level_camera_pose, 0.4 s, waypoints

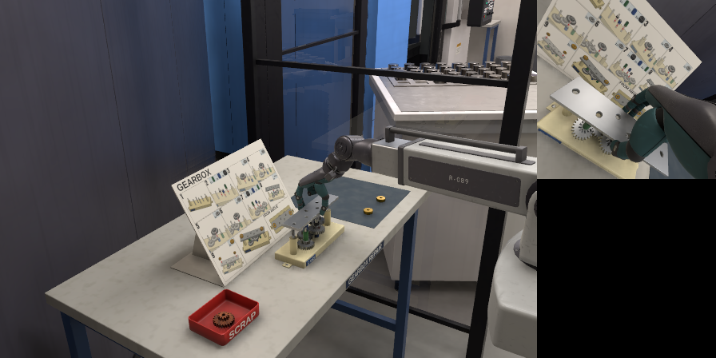R 103 655 1312, 0 100 0, -83 0 56, 50, tips 15 13 122, 24 78 123, 6 79 123, -8 29 65, -17 31 57. Base. Camera 778, -1 39 92, 100 3 0
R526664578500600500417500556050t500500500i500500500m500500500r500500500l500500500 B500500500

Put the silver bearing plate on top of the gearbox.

R525667578500600500418500557036t501523495i499487498m499488497r500500499l501500501
